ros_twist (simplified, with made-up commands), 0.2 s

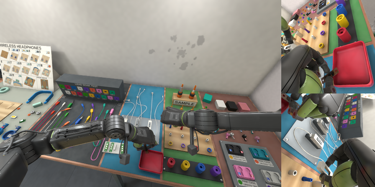R 460 -141 89, 48 -16 -86, 33 94 1, 6, tips 15 31 124, 16 60 125, 7 45 62, -10 43 56, -22 42 50. L 356 -29 38, 2 -4 -100, -20 98 -4, 2, tips 18 -34 106, 19 -57 109, 6 -44 64, -10 -41 58, -22 -41 53. Base. Camera 119 -1 586, 74 -1 -67, -1 -100 0

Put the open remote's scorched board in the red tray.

right_twist: {linear: {x: 0.000, y: -0.002, z: 0.000}, angular: {x: 0.00, y: 0.00, z: 0.00}}
right_gripper: {position: 0.000}
right_thumb: {thumb_x: 0.000, thumb_y: 0.000, thumb_z: 0.000}
right_index: {index_x: 0.000, index_y: 0.000, index_z: 0.000}
right_middle: {middle_x: 0.000, middle_y: 0.000, middle_z: 0.000}
right_ring: {ring_x: 0.000, ring_y: 0.000, ring_z: 0.000}
right_little: {little_x: 0.000, little_y: 0.000, little_z: 0.000}
left_twist: {linear: {x: -0.152, y: -0.107, z: -0.046}, angular: {x: 0.00, y: 0.01, z: 0.39}}
left_gripper: {position: 0.000}
left_thumb: {thumb_x: 0.000, thumb_y: 0.000, thumb_z: 0.000}
left_index: {index_x: 0.000, index_y: 0.000, index_z: 0.000}
left_middle: {middle_x: 0.000, middle_y: 0.000, middle_z: 0.000}
left_ring: {ring_x: 0.000, ring_y: 0.000, ring_z: 0.000}
left_little: {little_x: 0.000, little_y: 0.000, little_z: 0.000}
cmd_vel: {linear: {x: 0.000, y: 0.000}, angular: {z: 0.00}}
